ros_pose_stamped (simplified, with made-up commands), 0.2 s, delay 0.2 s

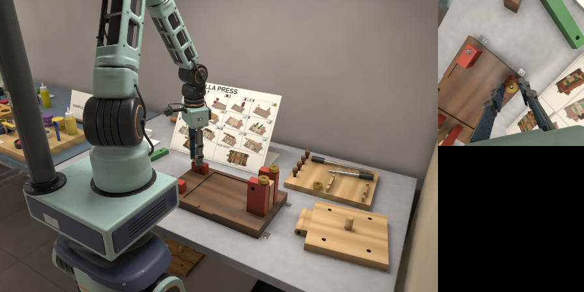R 392 55 937, 1 0 -100, 57 82 0, 38. Base. Camera -441 -556 1500, 75 47 -45, 53 -85 0
pose: {position: {x: 0.3916, y: 0.0552, z: 0.9370}, orientation: {x: 0.297, y: 0.955, z: 0.000, w: 0.003}}
gripper: {position: 0.0381}
base: {forward: 0.0000, left: 0.0000, turn_left: 0.000}

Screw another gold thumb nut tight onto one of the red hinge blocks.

pose: {position: {x: 0.3917, y: 0.0550, z: 0.9376}, orientation: {x: -0.127, y: 0.992, z: 0.001, w: 0.003}}
base: {forward: 0.0000, left: -0.0001, turn_left: 0.000}
